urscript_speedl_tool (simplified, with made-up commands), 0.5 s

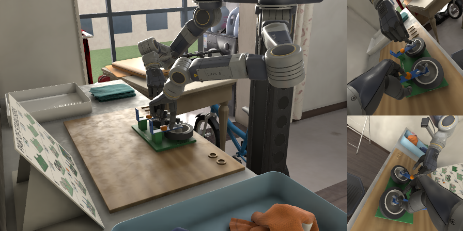R -61 438 1241, 2 100 -3, 28 -3 -96, 10, tips 15 29 125, 15 65 126, 6 44 74, -10 40 66, -21 39 59. L -40 457 1073, 0 100 -4, 60 -3 -80, 20, tips 15 -23 124, 15 -72 126, 7 -44 74, -10 -40 66, -21 -39 60. Base. Camera 555, -1 37 93, 100 3 0

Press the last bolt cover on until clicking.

right: speedl(in_tool([-0.005, 0.001, 0.005, 0.06, -0.01, 0.00]), a=5)
right: rq_move(255)
right: set_thumb([0.002, 0.019, -0.004])
right: set_index([0.002, -0.018, -0.004])
right: set_middle([0.000, 0.000, -0.004])
right: set_ring([0.000, 0.000, -0.004])
right: set_little([0.000, 0.000, 0.000])
left: speedl(in_tool([-0.057, 0.103, -0.075, 0.00, 0.04, -0.81]), a=5)
left: rq_move(203)
left: set_thumb([0.000, 0.000, 0.000])
left: set_index([0.000, 0.000, 0.000])
left: set_middle([0.000, 0.000, 0.000])
left: set_ring([0.000, 0.000, 0.000])
left: set_little([0.000, 0.000, 0.000])
set_base([0.000, 0.000, 0.000])
